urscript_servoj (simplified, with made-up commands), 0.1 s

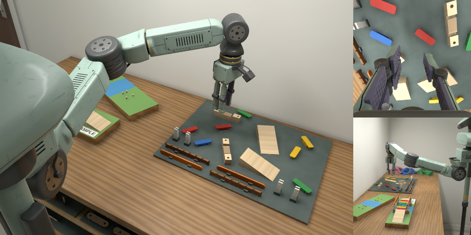R joints -13 104 83 74 78 101 47, 760 -256 139, -1 1 -100, 94 -34 -1, 36. Torso joints 618. Base. Camera -66 -453 693, 74 32 -60, 41 -91 2
servoj([-0.2184, 1.8227, 1.4464, 1.2867, 1.3526, 1.7686, 0.8121])
rq_move(178)
set_torso([0.618])
set_base([0.000, 0.000, 0.0000])

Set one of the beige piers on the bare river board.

servoj([-0.1493, 1.7899, 1.5043, 1.1092, 1.4003, 1.7304, 0.7701])
